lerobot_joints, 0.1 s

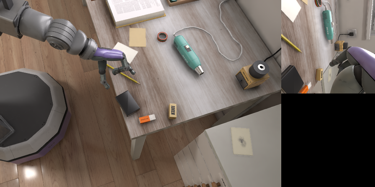R joints 62 77 33 8 -24 -68, 353 -590 132, -20 -64 -74, 96 -27 -2, 55, tips 15 -3 122, 15 97 120, 7 36 87, -8 31 78, -18 32 70. Torso joints 663. Camera 111 -849 796, 34 24 -91, 66 -75 5
{"j1.pos": 62.1, "j2.pos": 76.5, "j3.pos": 32.9, "j4.pos": 7.9, "j5.pos": -24.0, "j6.pos": -67.5, "grip.pos": 59, "thumb_x.pos": 15.2, "thumb_y.pos": -2.9, "thumb_z.pos": 122.0, "index_x.pos": 15.1, "index_y.pos": 97.5, "index_z.pos": 120.4, "middle_x.pos": 6.5, "middle_y.pos": 36.2, "middle_z.pos": 86.7, "ring_x.pos": -8.4, "ring_y.pos": 31.0, "ring_z.pos": 78.0, "little_x.pos": -18.4, "little_y.pos": 32.0, "little_z.pos": 70.3, "t1.pos": 662.9}

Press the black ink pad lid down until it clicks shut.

{"done": true}
